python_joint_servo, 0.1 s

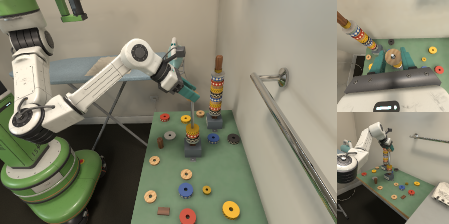R joints 71 67 -80 120 49 -71 -146, 921 -142 301, 71 13 -69, 18 -98 0, 43. Torso joints 386. Base. Camera 904 -669 640, -11 78 -62, 99 7 -9
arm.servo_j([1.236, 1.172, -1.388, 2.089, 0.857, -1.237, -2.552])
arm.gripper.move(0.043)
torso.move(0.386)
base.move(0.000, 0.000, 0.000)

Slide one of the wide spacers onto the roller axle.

arm.servo_j([1.253, 1.113, -1.444, 2.073, 0.789, -1.197, -2.573])
arm.gripper.move(0.033)
